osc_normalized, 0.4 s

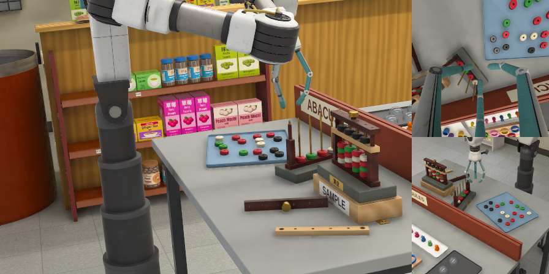R 484 -53 1037, 0 -1 -100, 72 69 0, 42, tips 0 -28 200, 24 14 200, -24 14 199. Base. Camera -75 -1769 1468, 18 95 -28, 98 -20 -8

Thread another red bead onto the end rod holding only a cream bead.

[-0.180, 0.396, -0.397, 0.003, 0.000, -0.169, 0.51, 0.000, 0.000, 0.000, 0.000, 0.000, 0.000, 0.000, 0.000, 0.000, 0.000, 0.000, 0.000]
